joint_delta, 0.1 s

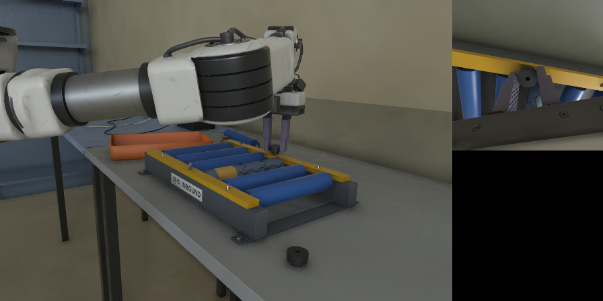R joints 41 96 -79 91 96 -101 -161, 781 40 878, 0 -1 -100, 53 -85 1, 27. Torso joints 505. Base. Camera 342 -560 1043, 45 86 -24, 89 -46 2

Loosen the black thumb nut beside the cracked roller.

R497503500498500496495495
